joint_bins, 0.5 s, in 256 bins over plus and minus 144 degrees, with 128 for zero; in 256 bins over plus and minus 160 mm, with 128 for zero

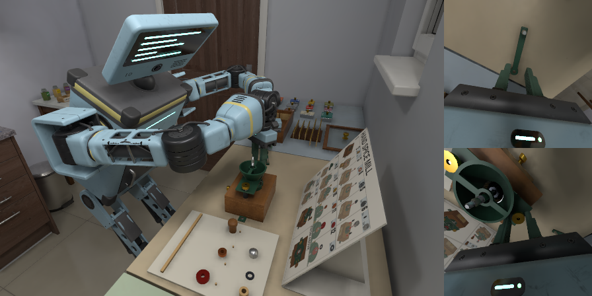R joints 124 -3 -84 71 91 -100 -160, 509 71 128, 0 -4 -100, -82 57 -3, 30. L joints 133 62 -107 112 94 -83 -21, 473 320 59, 0 0 -100, -94 -34 0, 30. Torso joints 376. Base. Camera 704 -645 577, -37 80 -48, 91 41 -3

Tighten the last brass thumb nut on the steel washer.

128 128 128 128 128 128 134 33 128 128 128 128 128 128 128 70 127 128 128 128
